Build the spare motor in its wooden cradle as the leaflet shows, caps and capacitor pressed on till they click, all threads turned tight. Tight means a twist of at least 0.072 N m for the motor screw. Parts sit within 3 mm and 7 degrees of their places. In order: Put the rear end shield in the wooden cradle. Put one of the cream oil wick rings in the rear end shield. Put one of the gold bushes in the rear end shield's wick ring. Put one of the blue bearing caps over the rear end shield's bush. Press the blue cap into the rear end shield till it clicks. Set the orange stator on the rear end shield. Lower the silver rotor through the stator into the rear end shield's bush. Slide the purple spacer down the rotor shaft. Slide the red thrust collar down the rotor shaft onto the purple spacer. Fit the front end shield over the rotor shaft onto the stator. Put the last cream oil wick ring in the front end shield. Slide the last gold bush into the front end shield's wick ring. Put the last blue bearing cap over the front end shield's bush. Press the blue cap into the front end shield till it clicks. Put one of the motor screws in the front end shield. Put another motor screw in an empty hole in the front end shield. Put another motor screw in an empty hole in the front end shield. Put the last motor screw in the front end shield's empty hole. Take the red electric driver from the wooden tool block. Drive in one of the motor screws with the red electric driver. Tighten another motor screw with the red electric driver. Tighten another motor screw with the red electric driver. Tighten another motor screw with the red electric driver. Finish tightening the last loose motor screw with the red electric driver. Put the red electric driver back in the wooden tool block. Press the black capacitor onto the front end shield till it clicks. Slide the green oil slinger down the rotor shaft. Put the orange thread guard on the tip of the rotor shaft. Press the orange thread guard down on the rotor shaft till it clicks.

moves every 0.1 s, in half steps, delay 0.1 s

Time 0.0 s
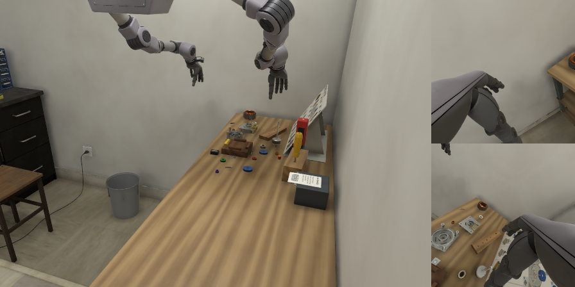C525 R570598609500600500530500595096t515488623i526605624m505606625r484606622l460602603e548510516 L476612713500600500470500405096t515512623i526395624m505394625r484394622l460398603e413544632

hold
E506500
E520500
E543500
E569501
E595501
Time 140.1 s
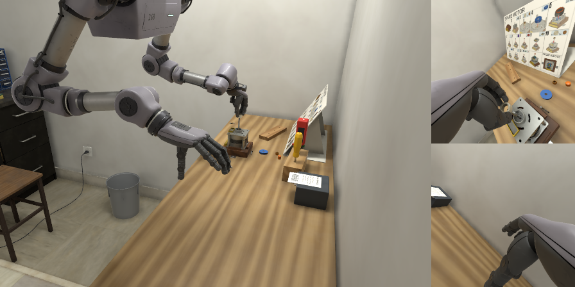C525 R497594415531593482593466484096t515488623i526605624m505606625r484606622l460602603e384561455 L532619594501600500446501416020t515471624i522436625m505436625r488458559l473461553e438564594

L500532500
L500546500
L500556500
L500550500
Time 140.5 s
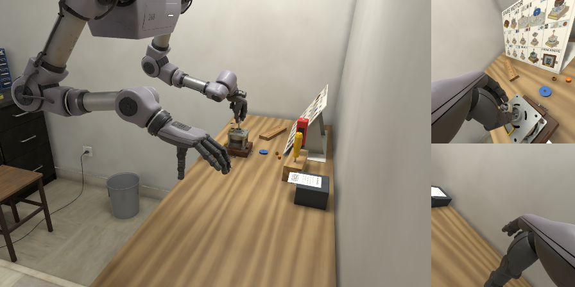C525 R497594415531593482593466484096t515488623i526605624m505606625r484606622l460602603e384561455 L532627594501600500446501416020t515471624i522436625m505436625r488458559l473461553e438565592

L499532498
L500516500
L500508500
L500506500
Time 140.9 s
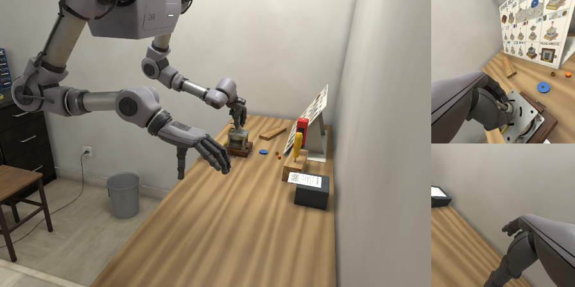C525 R497594415531593482593466484096t515488623i526605624m505606625r484606622l460602603e384561455 L532633594501600500446501416020t515471624i522436625m505436625r488458559l473461553e439567589

L500506500
hold
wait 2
L500500500500502500500t501498500i500501500m500501500
Lt499500500i500501500m500501500
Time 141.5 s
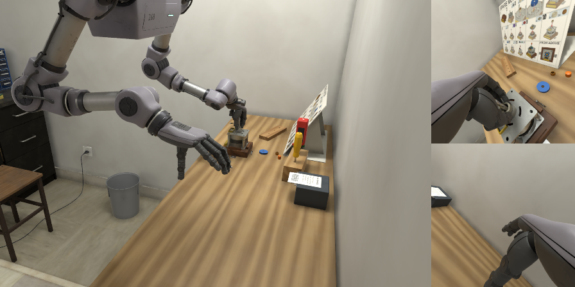C525 R497594415531593482593466484096t515488623i526605624m505606625r484606622l460602603e384561455 L532634594501600500446501416020t515471624i522436625m505436625r488458559l473461553e439567588

Lt500501500i500499500m500499500
hold
Lt500501500i500498500m500498500
Lt500501500i500498500
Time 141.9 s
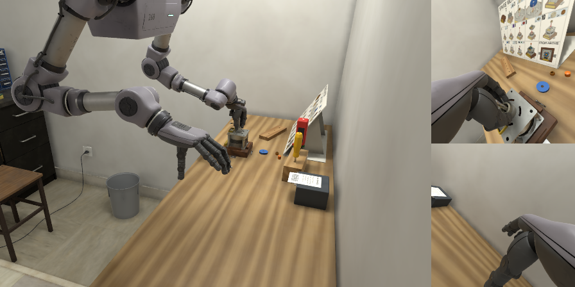C525 R497594415531593482593466484096t515488623i526605624m505606625r484606622l460602603e384561455 L532634594501600500445501416023t514473624i522435626m505435626r488458559l473461553e439567588

Lt500502500i500497500m500498500
Lm500498500r500501503l500501503
Lr500501504l500501504
Lr500501505l500501504
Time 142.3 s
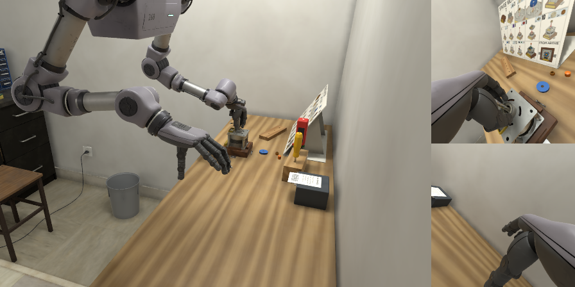C525 R497594415531593482593466484096t515488623i526605624m505606625r484606622l460602603e384561455 L532634594501600500445501416027t514474624i522432626m505432626r488459561l473462555e439567588

L502496499t501499500i500501500m500501500r500501504l500500504
L509482498t501495499i500503499m500503499r500501502l500500501
L521470497t500499500i500502500m500502500r500501501l500500501
L547468493
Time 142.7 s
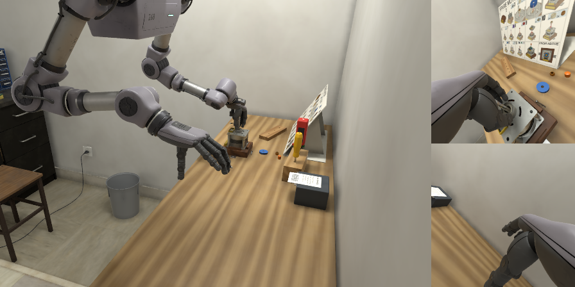C525 R497594415531593482593466484096t515488623i526605624m505606625r484606622l460602603e384561455 L533632594501600500445501416023t515472624i522434625m505434625r489460565l473462559e440567589

L573476487l500500501
L594488480
L604496479
L608500478
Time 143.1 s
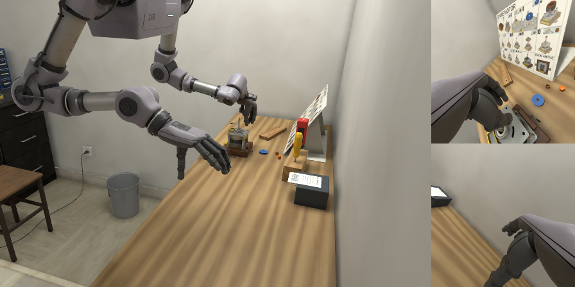C525 R497594415531593482593466484096t515488623i526605624m505606625r484606622l460602603e384561455 L548628591501600500445501416024t515473624i522434626m505434626r489460566l473462560e456573584

L605504481
L596526480
L583548483500500500500
L555568487
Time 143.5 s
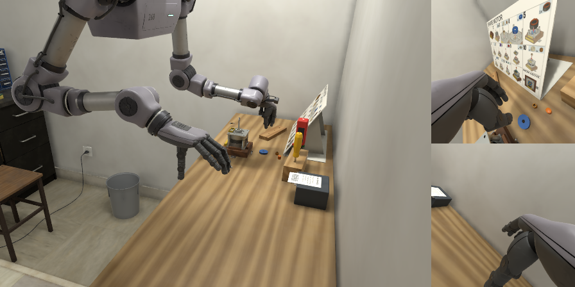C525 R497594415531593482593466484096t515488623i526605624m505606625r484606622l460602603e384561455 L569631587501600500445500416024t515473624i522434626m505434626r489460566l473462560e476575575

L529576494
L513572497
L507562499
L504546499500500500500
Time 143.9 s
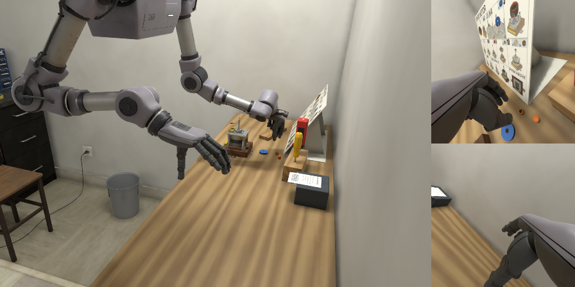C525 R497594415531593482593466484096t515488623i526605624m505606625r484606622l460602603e384561455 L575644586500600500445500416024t515473624i522434626m505434626r489460566l473462560e482575571

L503534500
L503518500
hold
hold
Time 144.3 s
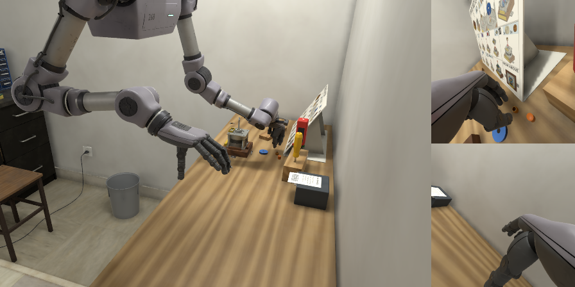C525 R497594415531593482593466484096t515488623i526605624m505606625r484606622l460602603e384561455 L576652585500600500445500416024t515473624i522434626m505434626r489460566l473462560e486575569

hold
L506512500
L511524501500498500500
L511532501
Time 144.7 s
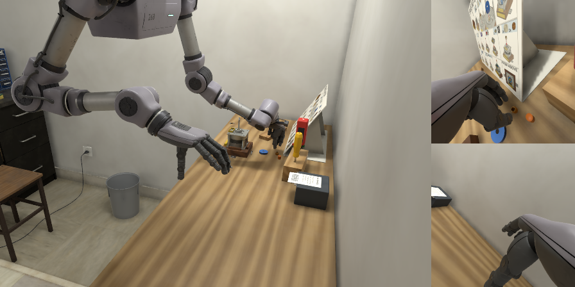C525 R497594415531593482593466484096t515488623i526605624m505606625r484606622l460602603e384561455 L577653586500600500445500416024t515473624i522434626m505434626r489460566l473462560e486575568

L508532501
L503530500
L502526499
L500520500
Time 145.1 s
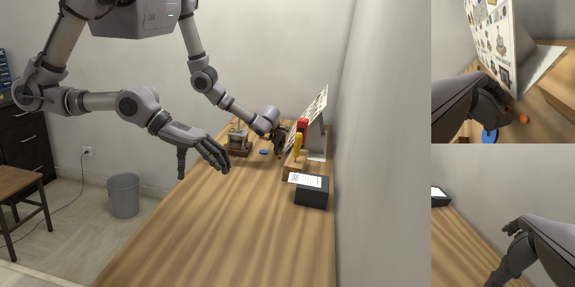C525 R497594415531593482593466484096t515488623i526605624m505606625r484606622l460602603e384561455 L578660586500600500446500416024t515473624i522434626m505434626r489460566l473462560e492574566

L500514500
L500508500
hold
L500500500
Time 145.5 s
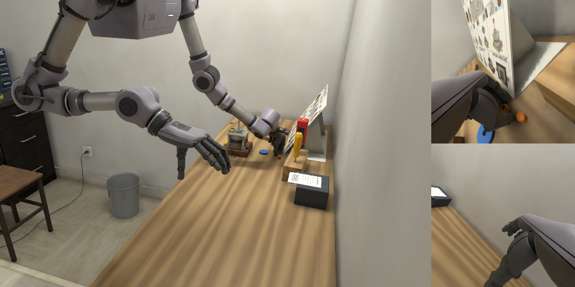C525 R497594415531593482593466484096t515488623i526605624m505606625r484606622l460602603e384561455 L578662586500600500446500416024t515473624i522434626m505434626r489460566l473462560e494573565

hold
Lt500498500i500503500m500502500
Lt500495500i499506500m500506500
hold
Lt500495500i499505500m500506500
Lt500496500
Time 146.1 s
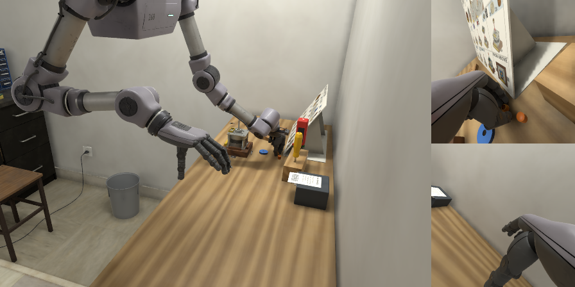C525 R497594415531593482593466484096t515488623i526605624m505606625r484606622l460602603e384561455 L578662586500600500446500416016t515469624i522439626m505439626r489460566l473462560e494573565

Lt500498500m500501499
Lt501496499i500503499m500503499l500500499
Lt501495498i500504498m500503498r500500497l500500497
hold
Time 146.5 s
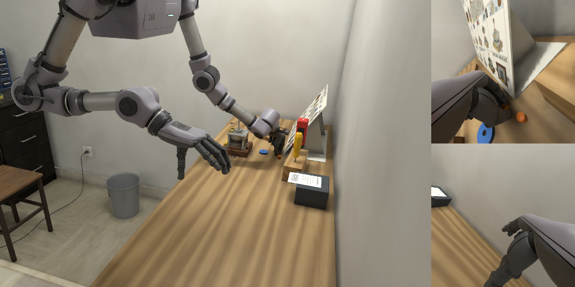C525 R497594415531593482593466484096t515488623i526605624m505606625r484606622l460602603e384561455 L578662586500600500446500416010t515467624i521442626m505441625r489460566l473462559e494573565

L500496500t500494498i500504499m500504499r500500497
L502494499r500500497l500500498
L502488499l500500498
L500480500r500499497l500500498
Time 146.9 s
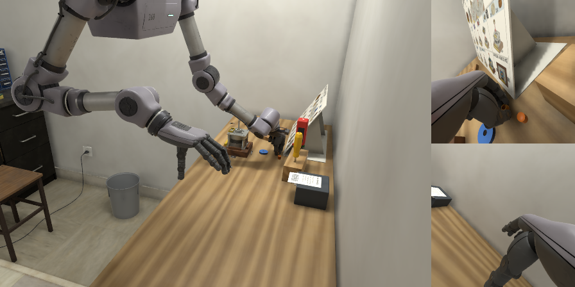C525 R497594415531593482593466484096t515488623i526605624m505606625r484606622l460602603e384561455 L578661586500600500446500416009t515467624i521442625m505442626r489460561l473462556e493573565

L494464502l500499498
L485448505t500493498r500499498
L467436508r500499498l500499498
L445432513
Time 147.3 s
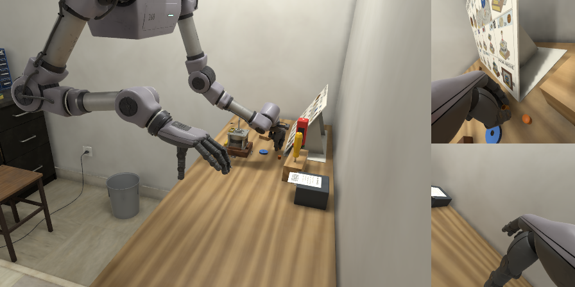C525 R497594415531593482593466484096t515488623i526605624m505606625r484606622l460602603e384561455 L577654586500600500446500416009t515467624i521443625m505442626r488459559l473462554e488575568

L425430517
L418428521
L416430520
L416430520
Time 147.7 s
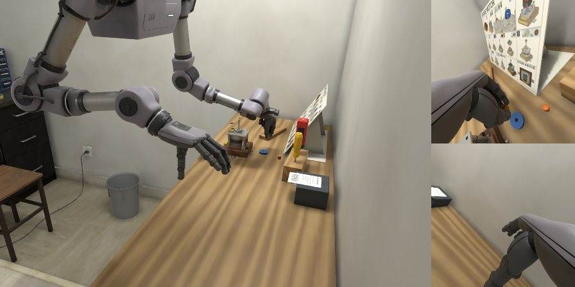C525 R497594415531593482593466484096t515488623i526605624m505606625r484606622l460602603e384561455 L564640589501600500446500416009t515466624i521443625m505442626r488458557l473461552e470575577

L415430521
L416432522
L424436519
L432442516
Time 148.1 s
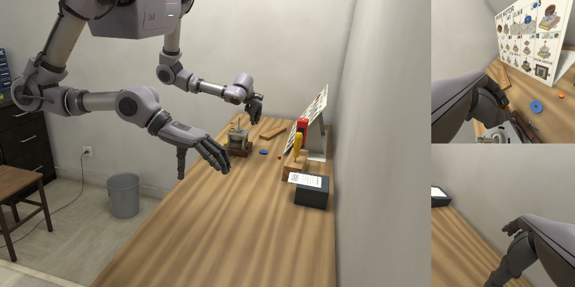C525 R497594415531593482593466484096t515488623i526605624m505606625r484606622l460602603e384561455 L545624593501600500446500416009t515466624i521443625m505442626r488458557l473461552e449569591

L441454514
L452466512
L465486509
L478502506
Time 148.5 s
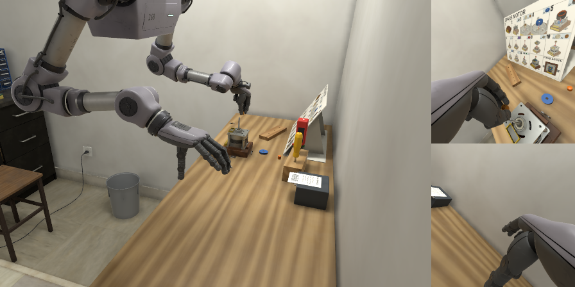C525 R497594415531593482593466484096t515488623i526605624m505606625r484606622l460602603e384561455 L533615596501600500446500416009t514466624i521443625m505442626r488458557l473461552e440562599

L489508502
hold
hold
hold
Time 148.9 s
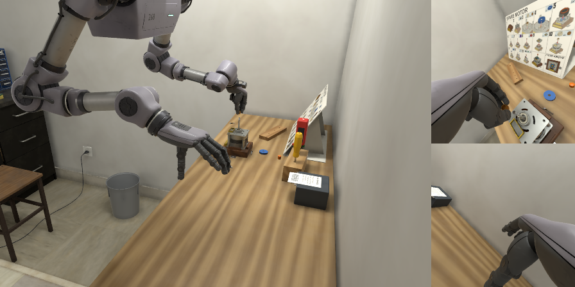C525 R497594415531593482593466484096t515488623i526605624m505606625r484606622l460602603e384561455 L531616596500600500446500416009t515466624i521443625m505442626r488458557l473461552e439561599

L500506494
L502512487502500499500
L503514485503500497500
L502510487
L500508494
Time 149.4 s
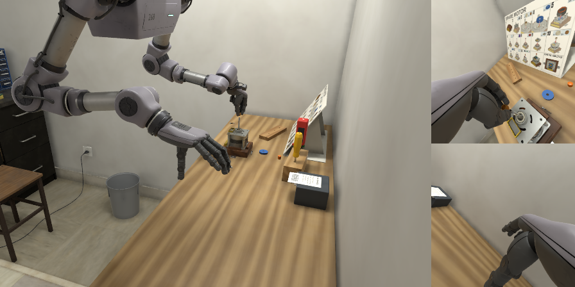C525 R497594415531593482593466484096t515488623i526605624m505606625r484606622l460602603e384561455 L532618594501600501446501416009t515466624i521443625m505442626r488458557l473461552e438564595

L500508500
L500506500
L500506500
L500508500
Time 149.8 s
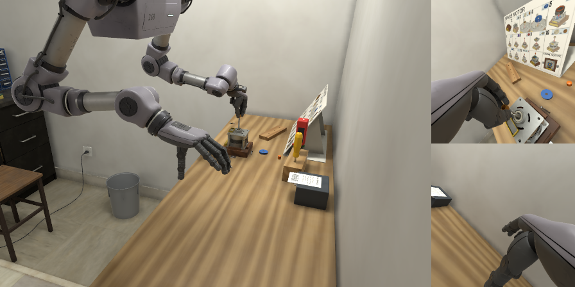C525 R497594415531593482593466484096t515488623i526605624m505606625r484606622l460602603e384561455 L532620594501600501446502416009t515466624i521443625m505442626r488458557l473461552e438564593

L500510500
L500516500
L500522500
L500536500
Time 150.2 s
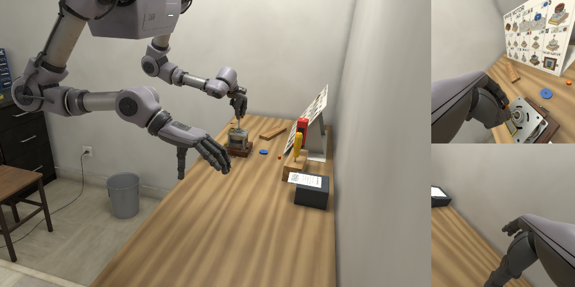C525 R497594415531593482593466484096t515488623i526605624m505606625r484606622l460602603e384561455 L532622594501600501446502416009t515466624i521443625m505442626r488458557l473461552e438565592

L500546500
L500548500t501494499m500504498r500499500l500499500
L500536500
L500524500
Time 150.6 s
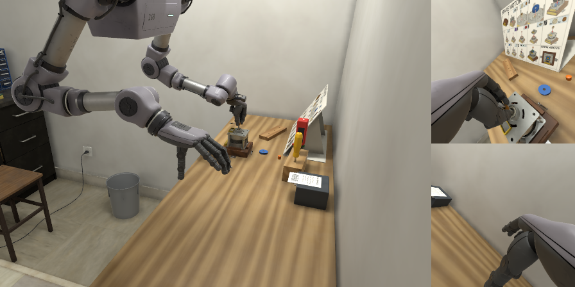C525 R497594415531593482593466484096t515488623i526605624m505606625r484606622l460602603e384561455 L532631594501600501446502416009t515467624i521443625m505443625r488458557l472461552e439567588

L500514500
L500508500
hold
L500502500
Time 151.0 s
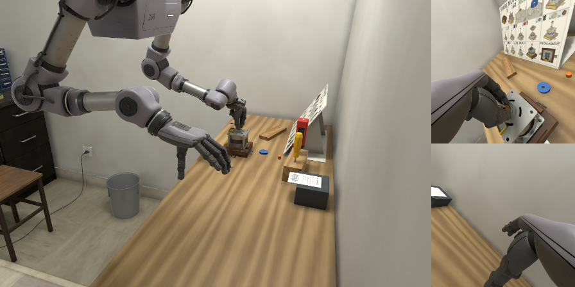C525 R497594415531593482593466484096t515488623i526605624m505606625r484606622l460602603e384561455 L532634594501600501446502416009t515467624i521443625m505443625r488458557l472460552e439567588

hold
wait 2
L500500500500502500500t500496499i500502499m500502499
Lt500499500i500501500m500501500
Lt500501500i500499500m500499500
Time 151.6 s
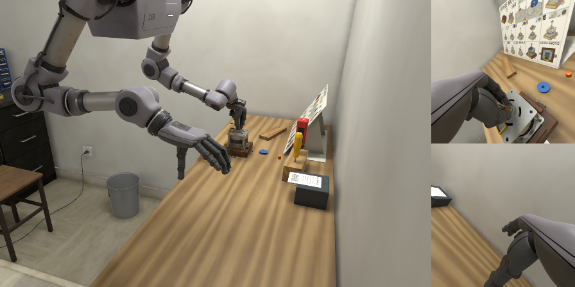C525 R497594415531593482593466484096t515488623i526605624m505606625r484606622l460602603e384561455 L532634594501600501445502416010t515467624i521442625m505443625r488458557l472460552e439567588

Li500499500
Lt500501500i500499500m500499500
Lt500501500i500498500m500498500
Lt500504500i500496500m500496500
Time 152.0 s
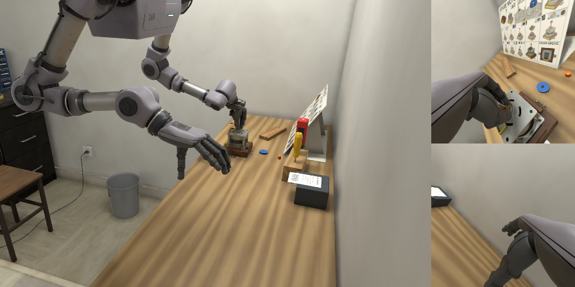C525 R497594415531593482593466484096t515488623i526605624m505606625r484606622l460602603e384561455 L532634594501600501445502416012t515468625i521441625m505441626r488458557l472460552e439567588

Lt500503500r500500501l500500501
Lt500501500i500496500m500497500r500502504l500501504
Li500498500m500498500r500502506
L500498500i500498500m500498500r500502506l500501504
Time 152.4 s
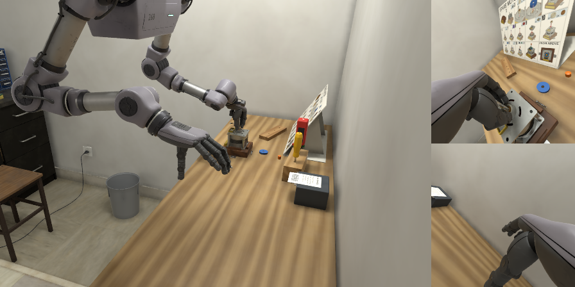C525 R497594415531593482593466484096t515488623i526605624m505606625r484606622l460602603e384561455 L532634594501600501445502416019t515471625i522437625m505437626r488458559l472461554e439567588

L502482499t500503500i500496500m500495500l500501503
L507464499t500507500i501493500m500492500r500500502l500501503
L524452497t500510500i501490500m500490500r500500502
L544448493t500511500i501489500m500490500r500500501
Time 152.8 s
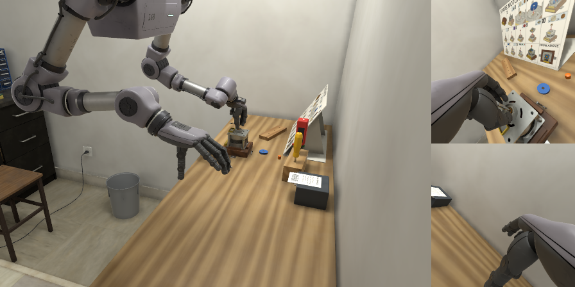C525 R497594415531593482593466484096t515488623i526605624m505606625r484606622l460602603e384561455 L533629594501600501445502416030t515475625i522431625m505430626r489460565l473462559e440567589

L570462489m500493500
L589484487
L595510484498500501500
L588532485
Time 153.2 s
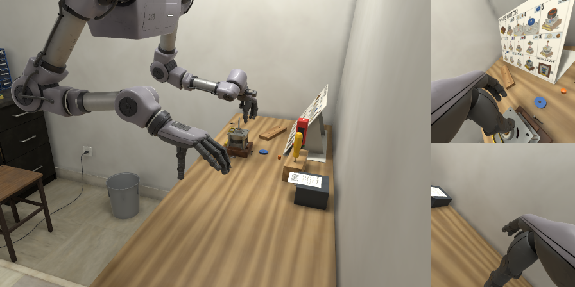C525 R497594415531593482593466484096t515488623i526605624m505606625r484606622l460602603e384561455 L545623592502600501445502416047t515484625i523422625m505422626r489460566l473462559e450570588

L563558490
L537578494
L516584497500500500500
L509578498
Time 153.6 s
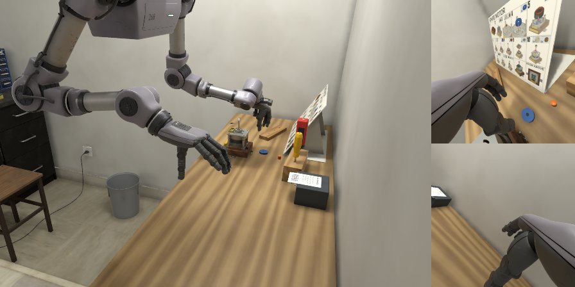C525 R497594415531593482593466484096t515488623i526605624m505606625r484606622l460602603e384561455 L560636590500600501445501416048t515484625i523422625m505422626r489460566l473462559e466575579

L504566499500500500500
L503554500
L502540499
L500530500
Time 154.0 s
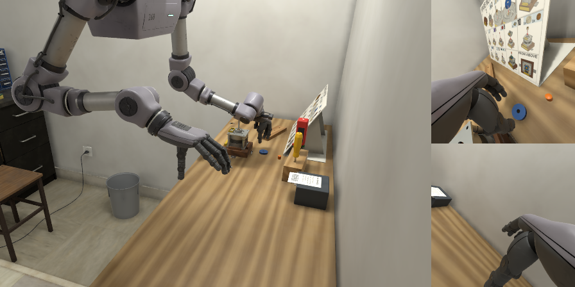C525 R497594415531593482593466484096t515488623i526605624m505606625r484606622l460602603e384561455 L561649590500600500445500416048t515484625i523422625m505422626r489460566l473462559e469576575

L500516500
hold
hold
L500500500498498501500
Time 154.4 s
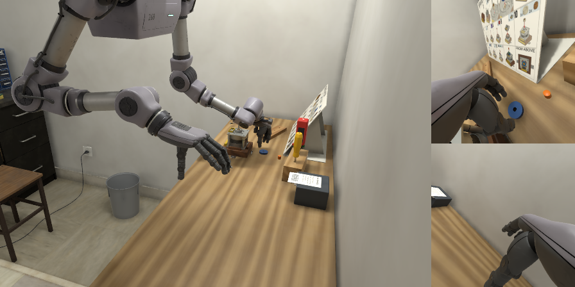C525 R497594415531593482593466484096t515488623i526605624m505606625r484606622l460602603e384561455 L561652589500600500445501416048t515484625i523422625m505422626r489460566l473462559e470576575

L500500500
L500498500500500500500
L500500500
hold
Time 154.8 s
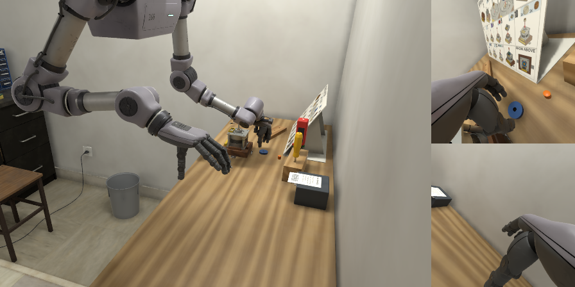C525 R497594415531593482593466484096t515488623i526605624m505606625r484606622l460602603e384561455 L560652589500600500446500416048t515484625i523422625m505422626r489460566l473462559e470576575

hold
hold
hold
L506512500
L511524501
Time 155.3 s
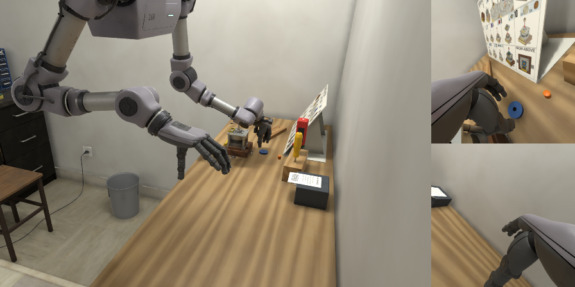C525 R497594415531593482593466484096t515488623i526605624m505606625r484606622l460602603e384561455 L561652589500600500446500416048t515484625i523422625m505422626r489460566l473462559e470576575

L511532501
L508532501
L504530502
L501526502
